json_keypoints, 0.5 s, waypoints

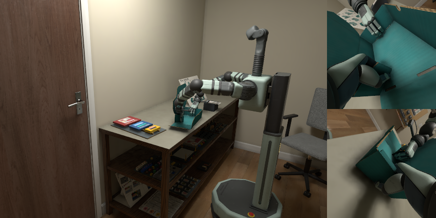R 547 -103 796, 11 0 -99, -1 100 0, 4, tips 14 34 102, 19 49 103, 4 52 103, -10 54 101. L 566 101 795, 0 0 -100, -38 93 -1, 0, tips 17 -27 103, 17 -37 104, 4 -33 102, -9 -31 99. Base. Camera -233 1632 1413, 51 -81 -29, -84 -54 2
{"right": {"points": [534.1, -103.6, 915.1, 547.5, -115.3, 795.9, 547.4, -91.4, 795.9], "thumb": [14.0, 34.4, 101.6], "index": [18.9, 49.5, 103.3], "middle": [4.0, 52.3, 103.0], "ring": [-10.4, 54.4, 101.3]}, "left": {"points": [565.1, 101.1, 914.8, 561.9, 109.8, 794.7, 569.5, 91.3, 794.8], "thumb": [16.6, -27.0, 102.7], "index": [17.5, -36.7, 103.6], "middle": [4.1, -32.7, 102.2], "ring": [-9.0, -31.4, 98.8]}, "base": [0.0, 0.0, 0.000]}

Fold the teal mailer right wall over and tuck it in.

{"right": {"points": [524.5, -100.9, 912.9, 544.6, -109.9, 794.5, 544.4, -89.9, 794.6], "thumb": [17.1, 61.2, 85.9], "index": [16.8, 35.2, 97.4], "middle": [4.0, 47.1, 101.2], "ring": [-10.0, 48.1, 99.7]}, "left": {"points": [564.9, 99.5, 915.4, 560.9, 107.4, 795.3, 568.5, 88.9, 795.5], "thumb": [18.0, -61.3, 83.2], "index": [13.4, -15.4, 89.4], "middle": [5.1, -25.4, 97.0], "ring": [-9.2, -31.6, 99.0]}, "base": [0.0, 0.1, 0.001]}
